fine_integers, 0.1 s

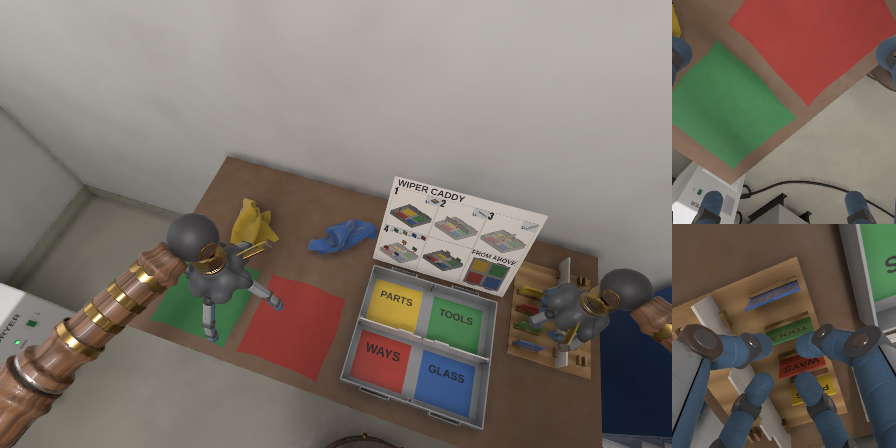R 706 -237 137, 0 0 -100, 91 41 0, 36, tips 0 -28 179, 28 0 179, 0 27 179, -28 0 179. L 486 537 278, 0 0 -100, 2 -100 0, 195, tips 0 110 179, 110 0 179, 0 -110 179, -110 0 179. Base. Camera 315 229 1090, 45 15 -88, 32 -95 0
70637,-23705,13709,17102,26321,8,3558,0,-2771,17911,2807,1,17872,33,2747,17856,-2771,11,17859,48578,53683,27782,-31371,-264,60,19540,0,10968,17886,10982,0,17879,0,-10980,17880,-10983,-2,17879,0,0,0

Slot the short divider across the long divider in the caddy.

72943,-26580,13502,15657,27213,-5,3539,0,-2833,17869,2795,8,17875,33,2736,17859,-2813,29,17897,48585,53714,27776,-31370,-266,64,19540,0,10968,17886,10982,-2,17879,0,-10983,17879,-10984,-2,17878,-2,6,-1
